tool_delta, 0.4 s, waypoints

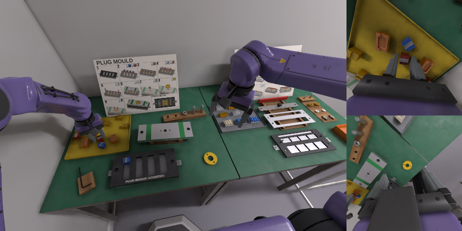R 189 375 328, 0 100 0, 86 0 -51, 94. L -355 561 366, 0 100 0, -85 0 -53, 33. Base. Camera 596, 0 74 67, 100 0 0

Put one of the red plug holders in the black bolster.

R500500500 L500500505500500500500 B500500500
